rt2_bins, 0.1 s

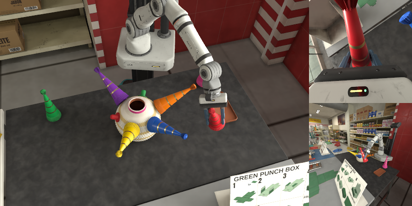R 687 397 252, 52 20 -83, -6 -96 -27, 53. Base. Camera 1399 169 1290, -61 -3 -79, -7 100 1

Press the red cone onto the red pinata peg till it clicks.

0 128 110 134 132 132 125 154 128 128 128
